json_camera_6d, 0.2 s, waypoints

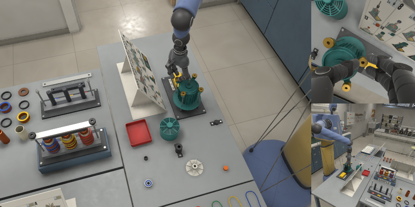R 111 -139 1480, 0 56 83, -68 -61 41, 13, tips 0 -19 176, 15 17 177, -15 17 177. Base. Camera 1357, 0 -56 -83
{"arm": {"position": [0.111, -0.139, 1.480], "rotation": [-0.736, 0.564, -0.375, -0.677, -0.609, 0.413], "gripper": 0.013, "thumb": [0.000, -0.019, 0.176], "index": [0.015, 0.017, 0.177], "middle": [-0.015, 0.017, 0.177]}, "base": [0.000, 0.000, 0.000]}

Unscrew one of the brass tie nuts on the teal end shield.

{"arm": {"position": [0.111, -0.136, 1.484], "rotation": [-0.947, 0.270, -0.173, -0.321, -0.787, 0.527], "gripper": 0.022, "thumb": [0.000, -0.023, 0.177], "index": [0.015, 0.021, 0.178], "middle": [-0.015, 0.021, 0.178]}, "base": [-0.001, 0.000, 0.000]}
